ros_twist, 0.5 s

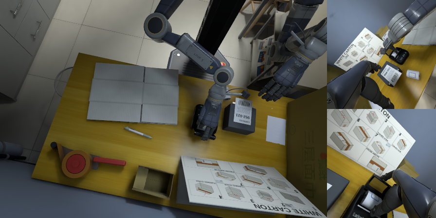R 610 -18 825, 17 -1 -98, 98 -4 17, 91, tips 15 -5 125, 24 99 126, 7 103 125, -10 40 64, -21 39 57. L 427 166 963, 0 0 -100, -91 42 0, 96, tips 15 12 123, 21 -106 124, 4 -106 125, -13 -107 122, -28 -104 102. Base. Camera 834 -220 1645, -30 1 -95, -20 98 7

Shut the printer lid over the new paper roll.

right_twist: {linear: {x: -0.018, y: 0.001, z: 0.008}, angular: {x: -0.01, y: -0.22, z: 0.00}}
right_gripper: {position: 0.080}
right_thumb: {thumb_x: 0.000, thumb_y: 0.006, thumb_z: 0.000}
right_index: {index_x: 0.000, index_y: -0.006, index_z: 0.000}
right_middle: {middle_x: 0.000, middle_y: -0.005, middle_z: -0.001}
right_ring: {ring_x: 0.000, ring_y: 0.002, ring_z: -0.005}
right_little: {little_x: 0.002, little_y: 0.002, little_z: -0.004}
left_twist: {linear: {x: 0.000, y: 0.000, z: 0.000}, angular: {x: 0.00, y: 0.00, z: 0.00}}
left_gripper: {position: 0.096}
left_thumb: {thumb_x: 0.000, thumb_y: 0.000, thumb_z: 0.000}
left_index: {index_x: 0.000, index_y: 0.000, index_z: 0.000}
left_middle: {middle_x: 0.000, middle_y: 0.000, middle_z: 0.000}
left_ring: {ring_x: 0.000, ring_y: 0.000, ring_z: 0.000}
left_little: {little_x: 0.000, little_y: 0.000, little_z: 0.000}
cmd_vel: {linear: {x: 0.000, y: 0.000}, angular: {z: 0.000}}
